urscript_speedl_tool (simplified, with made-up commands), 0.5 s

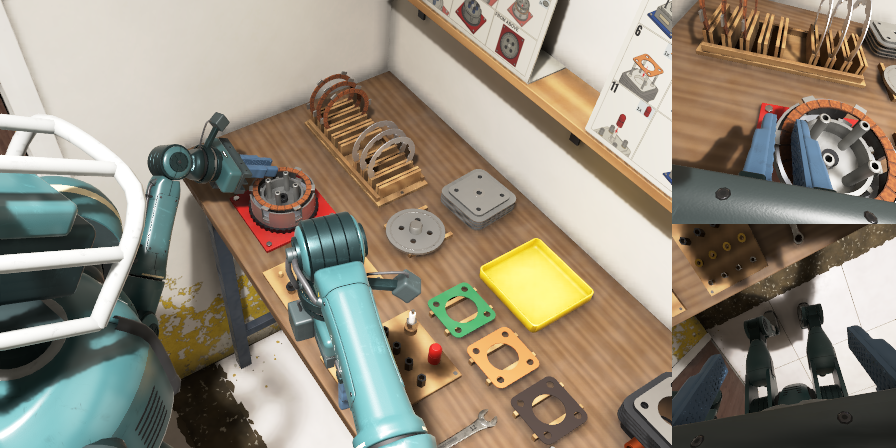R -9 759 454, 0 100 0, 32 0 -95, 110. L -136 974 1002, 76 48 44, 49 1 -87, 16. Base. Camera 1047, 0 75 66, 100 0 0

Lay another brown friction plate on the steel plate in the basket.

right: speedl(in_tool([0.000, 0.000, 0.000, 0.00, 0.00, 0.00]), a=5)
right: rq_move(0)
left: speedl(in_tool([-0.011, -0.001, 0.005, 0.00, 0.00, 0.00]), a=5)
left: rq_move(184)
set_base([0.000, 0.000, 0.000])
